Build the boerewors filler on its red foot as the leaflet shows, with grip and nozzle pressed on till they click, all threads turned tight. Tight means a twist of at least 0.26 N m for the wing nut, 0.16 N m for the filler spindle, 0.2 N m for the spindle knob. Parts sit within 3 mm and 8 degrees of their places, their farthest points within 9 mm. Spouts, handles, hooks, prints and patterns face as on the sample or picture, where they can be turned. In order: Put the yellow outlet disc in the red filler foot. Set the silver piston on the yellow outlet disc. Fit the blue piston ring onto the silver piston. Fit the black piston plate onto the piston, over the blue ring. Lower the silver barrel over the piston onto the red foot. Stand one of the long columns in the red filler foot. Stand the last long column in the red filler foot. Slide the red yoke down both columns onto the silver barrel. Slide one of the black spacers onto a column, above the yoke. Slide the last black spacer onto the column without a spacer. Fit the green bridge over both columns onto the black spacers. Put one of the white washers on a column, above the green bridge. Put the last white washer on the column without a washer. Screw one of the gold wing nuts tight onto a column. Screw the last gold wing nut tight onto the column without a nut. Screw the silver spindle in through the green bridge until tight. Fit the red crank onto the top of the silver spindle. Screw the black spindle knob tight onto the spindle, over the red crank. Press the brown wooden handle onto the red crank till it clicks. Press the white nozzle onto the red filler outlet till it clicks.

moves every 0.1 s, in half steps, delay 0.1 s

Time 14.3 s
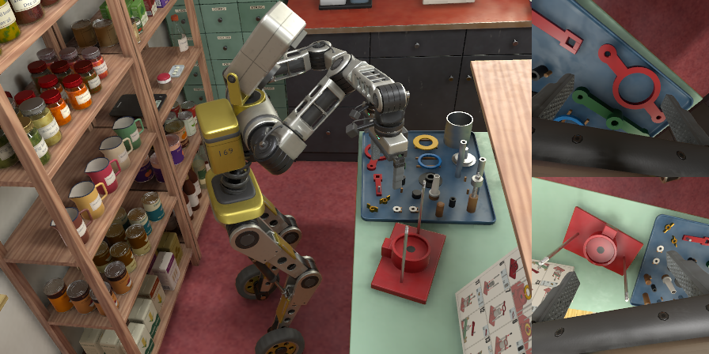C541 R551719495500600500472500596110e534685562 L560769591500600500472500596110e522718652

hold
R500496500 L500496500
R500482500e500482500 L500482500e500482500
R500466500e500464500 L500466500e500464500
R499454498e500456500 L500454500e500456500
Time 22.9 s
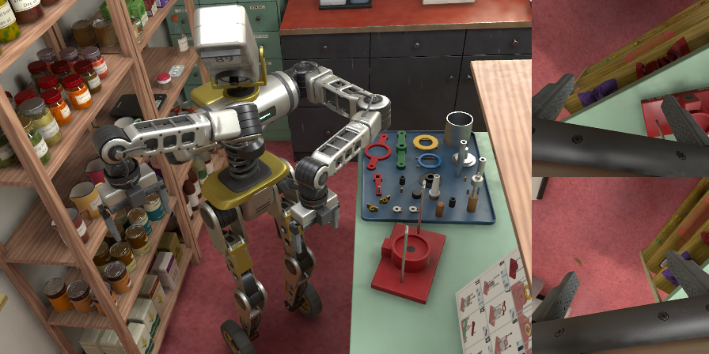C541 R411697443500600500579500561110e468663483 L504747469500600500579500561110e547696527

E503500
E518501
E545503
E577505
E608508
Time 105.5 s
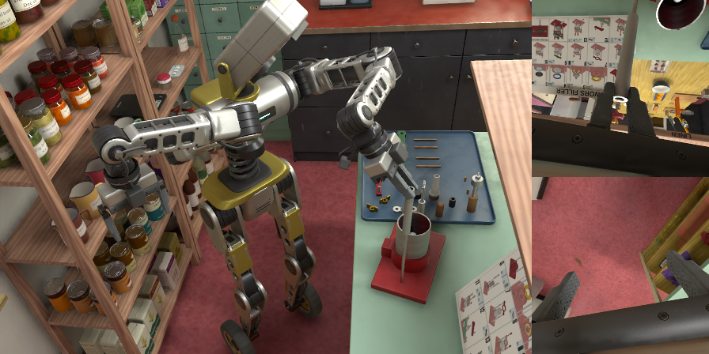C541 R411697443500600500579500561110e467663483 L559706460555579473543500590017e554672542

L500578500
L501578502
L501578502
L500578500
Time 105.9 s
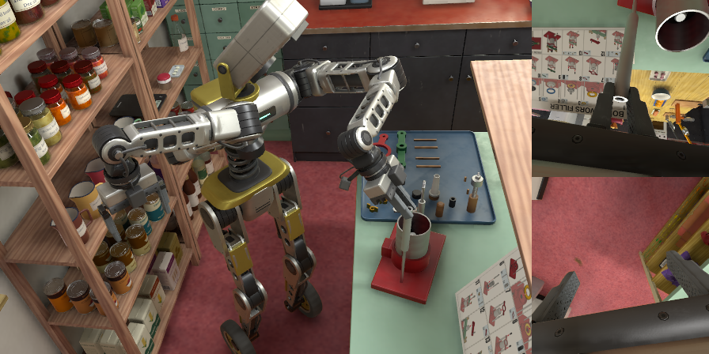C541 R411697443500600500579500561110e467663483 L559721460555579474543500590017e558678541

L497578499
L498578501
L498574501
L500566500
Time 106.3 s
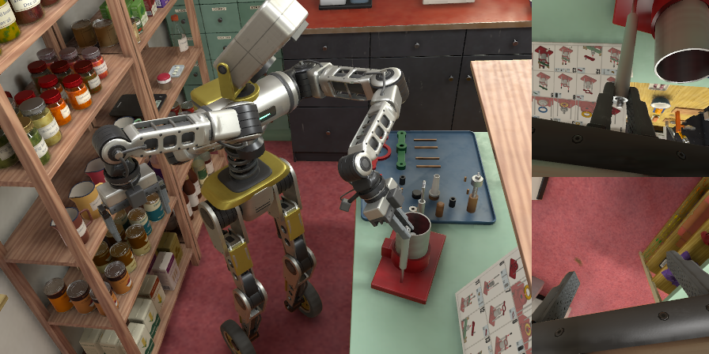C541 R411697443500600500579500561110e467663483 L559740460555579474543500590017e559686539

L500550500
L500536500
L500524500
L498518501
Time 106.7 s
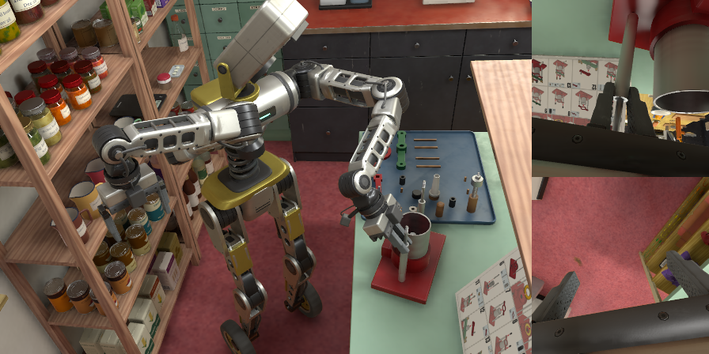C541 R411697443500600500579500561110e467663483 L559752460555579474543500590017e559692538

L498510501
hold
hold
L500504500500500500515
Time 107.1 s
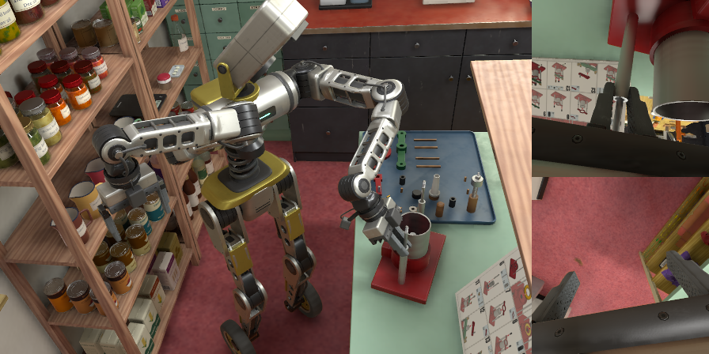C541 R411697443500600500579500561110e468663483 L559754460555579473543500590017e559693538

hold
hold
hold
hold
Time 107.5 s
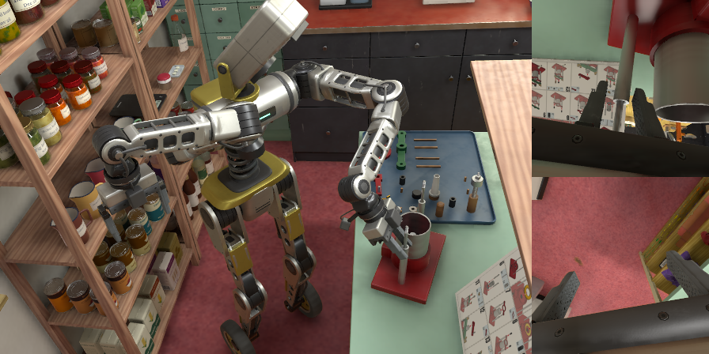C541 R411697443500600500579500561110e467663483 L559755460555579473543500590032e559694538

hold
L500480500
L500456500
L500430500
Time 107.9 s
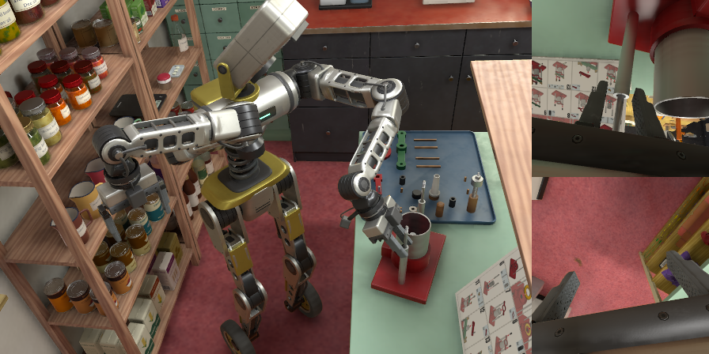C541 R411697443500600500579500561110e467663483 L559752460555579473543500590032e559693538

L500410500
L502400506
L504406516503500501500
L508444546505500507500
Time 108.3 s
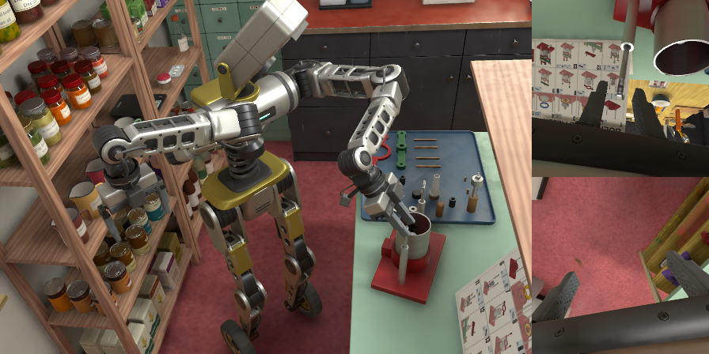C541 R411697443500600500579500561110e467663483 L559732461555579473543500590032e559684540

L515488578505500511500
L520520596505498511500
L519536598505498511500
L518544596505500513500
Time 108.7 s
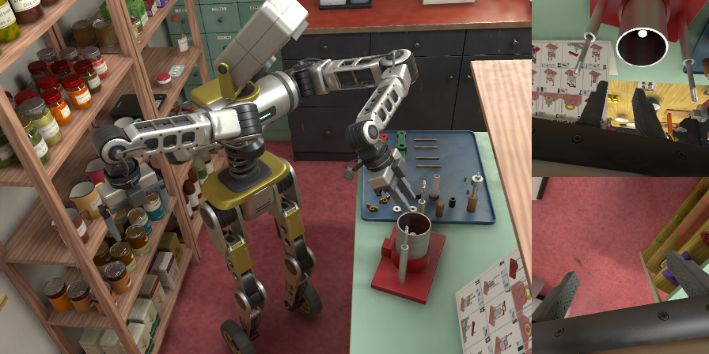C541 R411697443500600500579500561110e467663483 L563730478549584476543500590032e567680553

L518544596507500512500
L518544596507498512500
L518542596507498512500
L518542596505498513500
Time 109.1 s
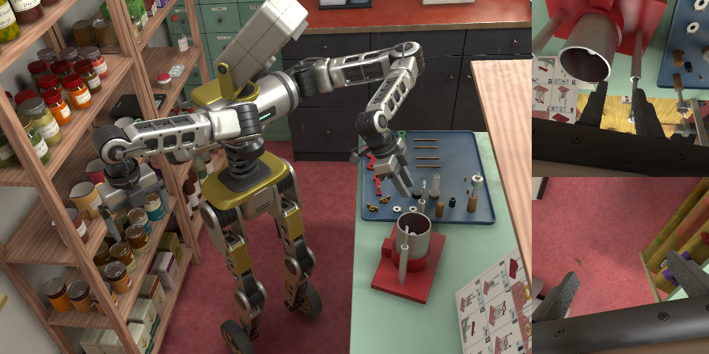C541 R411697443500600500579500561110e467663483 L567739499541589480543501590032e577685572

L518542596505498513497
L518542596507498512500
L518540594507500512500
L518540594507500512500
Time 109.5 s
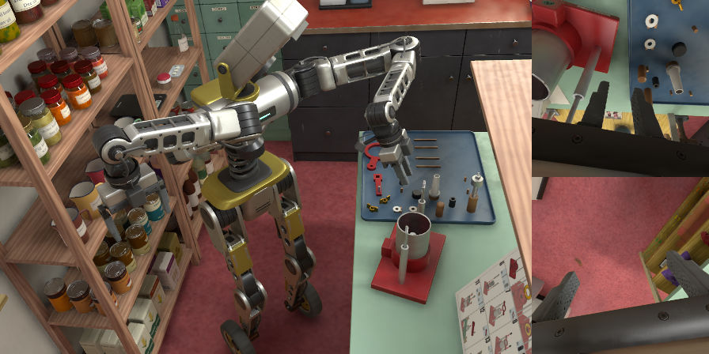C541 R411697443500600500579500561110e467663483 L571749521533593484542501591029e580692593

L518540596506500510500
L518540596505498511500
L516540595505498513500
L514540596507498512500
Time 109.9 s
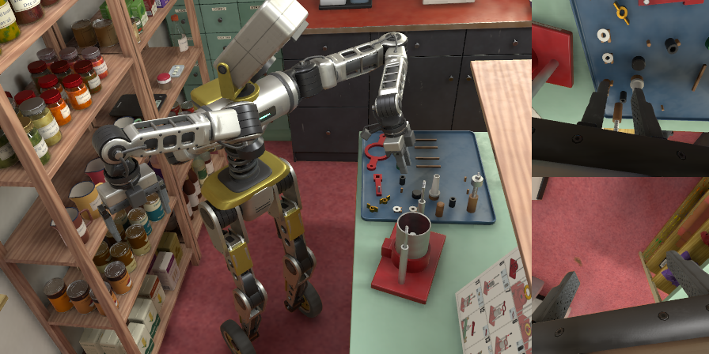C541 R411697443500600500579500561110e467663483 L575757542525596488541501591029e576699617

L512540597506500510500
L501538597506500510500
L488538596505498513500e429528579
L479538595505498513500
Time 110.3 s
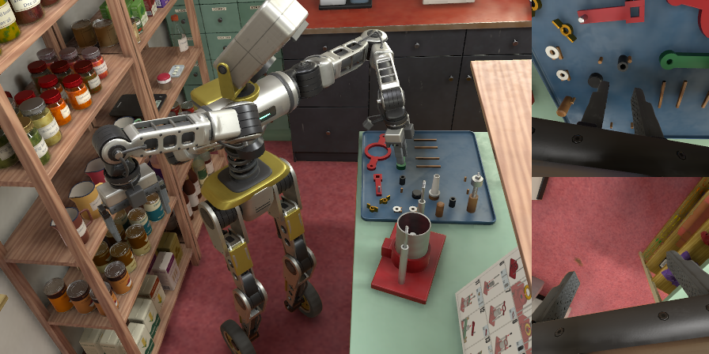C541 R411697443500600500579500561110e467663483 L576766564516598492541500591029e563705637

L474538593506500510500
L471538597506500510500
L470538595506498510500e411508552
L471536592506498510500e414504542
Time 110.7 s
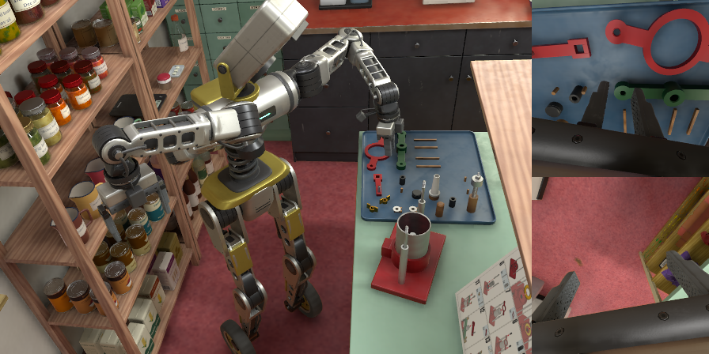C541 R411697443500600500579500561110e468663483 L570775585507600496540501592029e545709653

L473534587506500510500e422496532
L481530569504500509500
L487524542502498506500
L495514519
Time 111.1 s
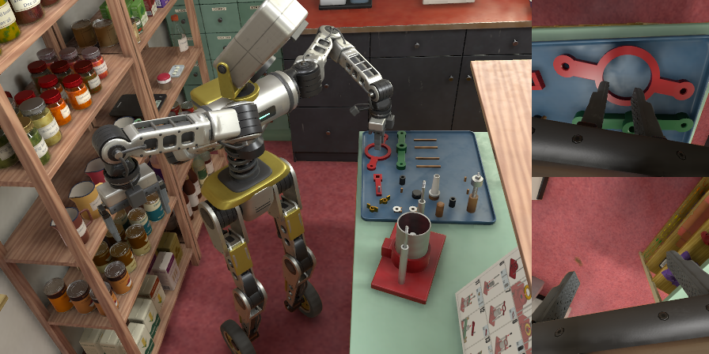C541 R411697443500600500579500561110e468663483 L565782601500600499540500592029e528709660

hold
hold
hold
L500510500
L500520500
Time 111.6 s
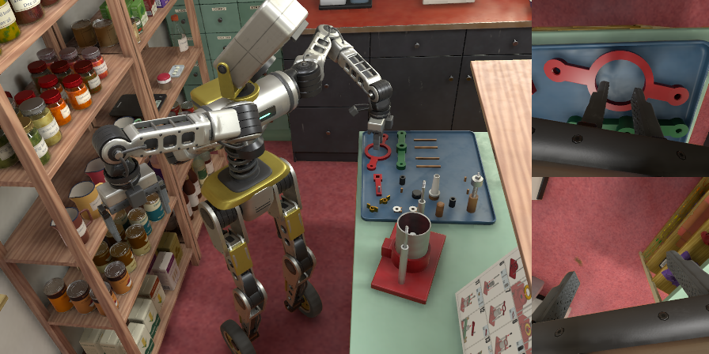C541 R411697443500600500579500561110e468663483 L564783603500600500539500592029e526708661

L502526499
L502526499
L500522500e506508498
L500516500500500500523
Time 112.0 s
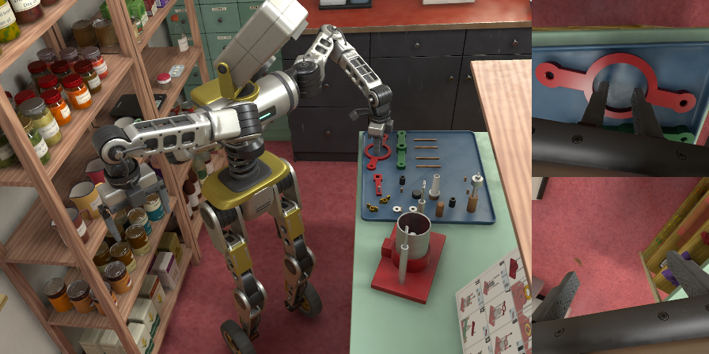C541 R411697443500600500579500561110e468663483 L565788603500600500539500592029e529708660

hold
hold
L500500500
hold
